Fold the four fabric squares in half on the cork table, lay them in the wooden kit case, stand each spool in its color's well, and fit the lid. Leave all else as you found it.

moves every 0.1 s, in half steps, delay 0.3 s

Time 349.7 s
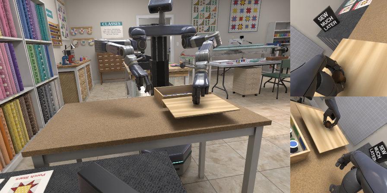C516 R494558484500600500564500423049t515515625i524579626m506579626r490540566l478539560e424495561 L562569458500600500535500594015t514469624i525440626m506439625r490458556l478458551e612496546

L500460516
L501474510
hold
hold
L499496527
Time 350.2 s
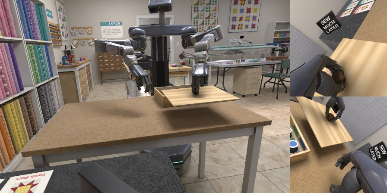C516 R494558484501600500564500423049t515515625i524579626m506579626r490540566l478539560e424495561 L561558461500600500535500594015t514469623i525440626m506439625r490458556l478458551e615486548

L496496554t504475491
L496494569e525458518
L495494575e520450520
L495496580499498498500e519452523
L493500585e522466523
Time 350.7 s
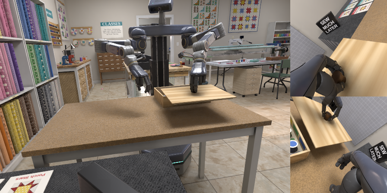C516 R494558484501600500564500423049t515515625i524579626m506579626r490540566l478539560e424495561 L561557466500600500535500594015t514469624i525440626m506439625r490458556l478458551e618483550

L493498585e527478522
L494498586e530492519
L493496587498498501500e535502520
L493498585e528500518
L493498579498498501500e519492516
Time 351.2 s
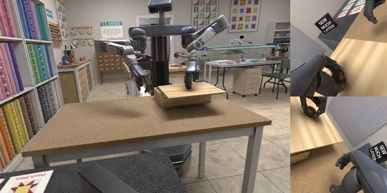C516 R494558484501600500564500423049t515515625i524579626m506579626r490540566l478539560e424495561 L559557490500600499535501594015t515469624i525440626m506439625r490458556l478458551e625471556

L494498573e510492512
L494500570500498500500e511496509
L495500565e508500506
L497500555500498500500t504475490i496516493m500511495e505500503
L498500547e501502502
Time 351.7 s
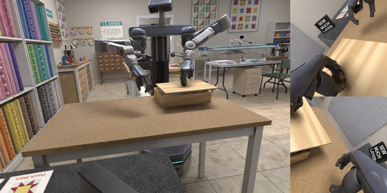C516 R494558484500600500564500423049t515515625i524579626m506579626r490540566l478539560e424495561 L557557509500600497533503594015t515469624i525440626m506439625r490458556l478458551e632470561

L497500539500498500500e503504500
L497502534e499506498
L499504527e499504498
L498506523e500504497
L498508520e499510496
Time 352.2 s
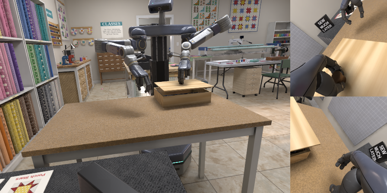C516 R494558484500600500564500423049t515515625i524579626m506579626r490540566l478539560e424495561 L556558523500600497531503595015t515469624i525440625m506439625r490458556l478458551e634470562

L499508517e498514494
L500510513e499512496
L499510511e499508496
L499508508e496510495
L501506504e500508497
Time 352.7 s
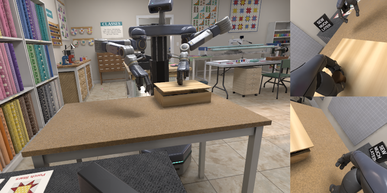C516 R494558484500600500564500423049t515515625i524579626m506579626r490540566l478539560e424495561 L555560528500600497531503595015t515469624i525440625m506439625r490458556l478458551e634473561

Le499506498
hold
hold
hold
L500498503497500500500
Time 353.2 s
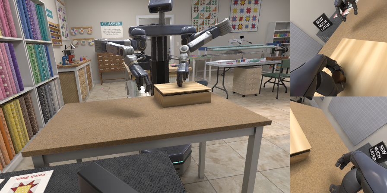C516 R494558484500600500564500423049t515515625i524579626m506579626r490540566l478539560e424495561 L555563529500600497531503595015t515469624i525440625m506439625r490458556l478458551e633475560

L500500503
L501502504
L501502502498502501500
L501502502
L501500502499502498500
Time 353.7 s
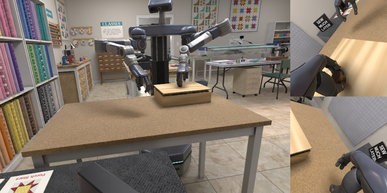C516 R494558484500600500564500423049t515515625i524579626m506579626r490540566l478539560e424495561 L555563530500600496531504595015t515469624i525440625m506439625r490458556l478458551e633476560

hold
hold
hold
L503498503
L503500503
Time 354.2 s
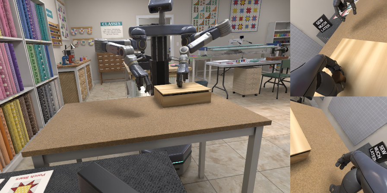C516 R494558484500600500564500423049t515515625i524579626m506579626r490540566l478539560e424495561 L555564529500600495533505594015t515469624i525440625m506439625r490458556l478458551e633477559

L500502503
L500504503
L500504503e499502498
L501504502t505475491i496517493e499502498
L501502502e499502498
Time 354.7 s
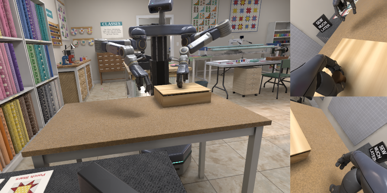C516 R494558484500600500564500423049t515515625i524579626m506579626r490540566l478539560e424495561 L555565529500600495533505594015t515469624i525440625m506439625r490458556l478458551e633478559

L501502504e499504498
L501504504e499506498
L500504503e499504498
L501506502e499506498
Le499506498
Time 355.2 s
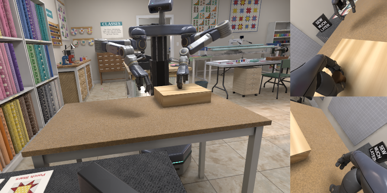C516 R494558484500600500564500423049t515515625i524579626m506579626r490540566l478539560e424495561 L555567529500600495533505594015t515470624i524440625m506439625r490458556l478458551e633479559

L503506503
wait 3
L503508503
L503510503
L503512503
L503514503
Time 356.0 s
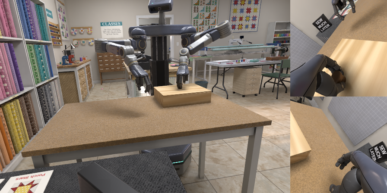C516 R494558484500600500564500423049t515515625i524579626m506579626r490540566l478539560e424495560 L555567529500600495533505594015t515470624i524440625m506439625r490458556l478458551e633479559

L503516503
L503516503
L503516503
Lt502474490i497514495m500511495
hold
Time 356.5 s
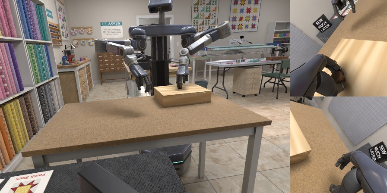C516 R494558484500600500564500423049t515515625i524579626m506579626r490540566l478539560e424495560 L555567529500600494533506594015t516470624i524441625m506440624r490458556l478458551e633480558

hold
L503512503
L503508503
L503502503
L503498503
L503496503
L503492503e503490503
L503490503e500488503
L500490503e501490502
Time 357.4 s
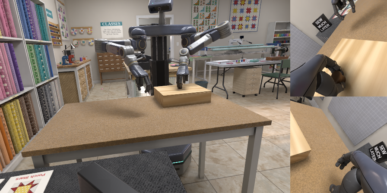C516 R494558484500600500564500423049t515515625i524579626m506579626r490540566l478539560e424495560 L555567529500600495533505594015t515470624i524440626m506439624r490458556l478458551e633480558

Le500494500
hold
hold
hold
L503496503500502500500
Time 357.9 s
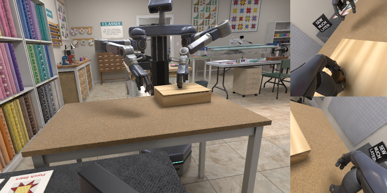C516 R494558484500600500564500423049t515515625i524579626m506579626r490540566l478539560e424495561 L555566529500600495533505594015t515470624i524440626m506439624r490458556l478458551e633478559

L503496503500504500500
L501498502
L501500502
L500500503
L500500503
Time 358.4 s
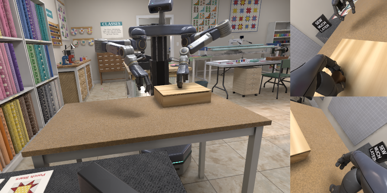C516 R494558484500600500564500423049t515515625i524579626m506579626r490540566l478539560e424495561 L555566529500600495534505594015t515470624i524440626m506439624r490458556l478458551e634478559

L500502503
L501502502
L503500503
hold
hold
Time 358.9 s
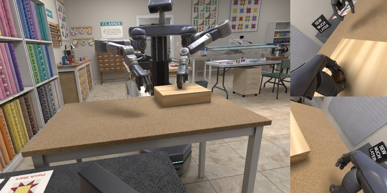C516 R494558484500600500564500423049t515515625i524579626m506579626r490540566l478539560e424495561 L555567529500600495534505594015t515470624i524440626m506439624r490458556l478458551e633479559

hold
hold
L501496502500498500500
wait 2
L500498503
L500500503
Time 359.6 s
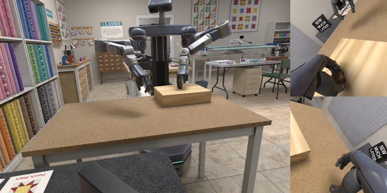C516 R494558484500600500564500423049t515515625i524579626m506579626r490540566l478539560e424495561 L555567529500600495533505594015t515470624i524440626m506439624r490458556l478458551e634479559

L500502503
L503506503
L503512503
L503516503
L503518503e496512495
L504522502e496514495
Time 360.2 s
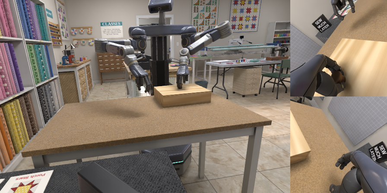C516 R494558484500600500564500423049t515515625i524579626m506579626r490540566l478539560e424495561 L555567529500600495533505594015t515470624i524440626m506439624r490458556l478458551e634480559

L504526502e498518494
L505528503e498522494
L505530503e500524494
Le502526496
hold
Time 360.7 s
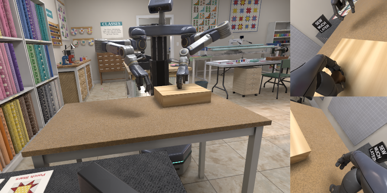C516 R494558485500600500564500423049t515515625i524579626m506579626r490540566l478539560e424495560 L555568529500600494534506594015t515470623i523440626m506439624r490458556l478458551e633480558

hold
L505522503
L505514503e497506497
L505506503e500504500
L505502503t502481494i498511496m500509497
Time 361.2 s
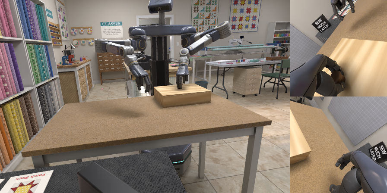C516 R494558485500600500564500423049t515515625i524579626m506579626r490540566l478539560e424495560 L555568529500600495534505594015t515469623i523440626m506439624r490458556l478458551e633481558

L504502505t501493498i499504499m500503499
Lt500501500i500499500m500499500
Lt500502500i500498500m500498500
Lt500503500i500497500m500497500
Lt500504500i500496500m500496500
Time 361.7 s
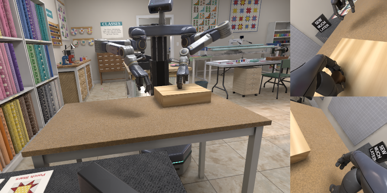C516 R494558484500600500564500423049t515515625i524579626m506579626r490540566l478539560e424495560 L555567529500600495533505594015t515470623i524440626m506439624r490458556l478458551e634480559

Lt500513500i500485499m500487500r500500503l500501501
Lt500516501m500488501r500501504l501502505
Lt500517501r500502507l500501504
Lt500514501i500497500r500500504l500501503
Lr500499503l500500502
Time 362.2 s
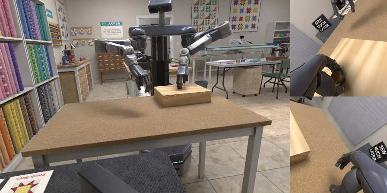C516 R494558484500600500564500423049t515515625i524579626m506579626r490540566l478539560e424495561 L555568529500600495533505594028t515475623i524432626m506431624r490458557l478459551e634480559

Lr500500502
Lr500500502l501500502
Lt500504500
Lt500503500r500501501l500500502
Lm500499500r500501502l500500502
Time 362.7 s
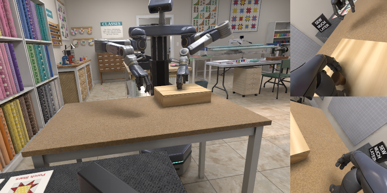C516 R494558484500600500564500423049t515515625i524579626m506579626r490540566l478539560e424495561 L555567529500600495533504594051t515489624i524422625m506423625r490458563l478460556e633480559

R499496508t500498500i500502500m500501500 L503498503t500497500i500501500m501500500r500501501e497494500
R497494515t501500500i500500499m500500499 L503488503t501489500i500504500m500503499r500500499l501500499
R495492522499502498500t500497500i500503500m500502500 L500480503t501483499i499507500m500506499r500500497l501500497
R495490528t500499500i500501500m500501500 L500474503t500499500i500498500m500498500r500500501l501500500
R492490531497502500500t500496500i500504500m500504500 L501470502r500500502
R492488531496502498500t500499500i500501500m500501500 L501470502t499504501i500498500m500498501r500500502l500500502
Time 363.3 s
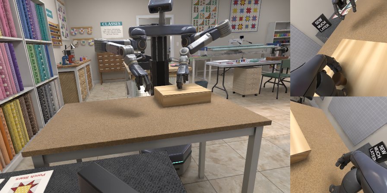C516 R493557486500600500564500423050t515514625i524579626m506580625r490540566l478539560e423494562 L555566529500600495533504594047t515486624i524424625m506424625r490460566l478461559e633478559

R492488533t500496500i500504500m500504500 L501470502t500503500i500498500m500498500
R491488536499502498500t500499500i500501500m500501500e488490529 L501470502t500501500i500499500m500499500
R490488537496502498500t500495500i500504500m500505500e486486533 L501472502498500501500t500503500i500496500m500496500e509492511
R491486539496502498500t500499500i500501500m500501500 L503476503t500501500i500499500m500499500e516504510
R490486540497502497500t500495500i500505500m500505500 L509478508498498501500t500505500i500495500m500495500e520500514
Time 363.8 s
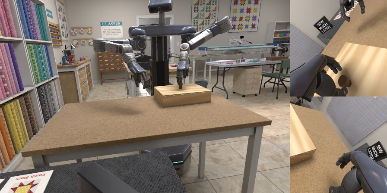C516 R491554494502600498562497422058t515510625i524584626m506583625r490540566l478539560e419493570 L555558529500600495533505594047t515484624i524423625m506423625r490460566l479461560e634472562

R490486540499504498500t500499500i500501500m500501500 L520478512497498503500t500501500i500499500m500499500e526500525
R490486540499504498500t500495500i500505500m500505500 L534478516497498503500t500507500i500493500m500493500e545516538
R491486542497502497500t500498500i500501500m500501500 L545480522496498501500t500501500i500499500m500498500e561536548
R491486542496502498500t500494500i500505500m500505500 L555480527496496501500t500508500i500492500m500492500e570546561
R490486540497502500500t500498500i499502500m500502500 L564482529t500502500i500499500m500499500e570546580
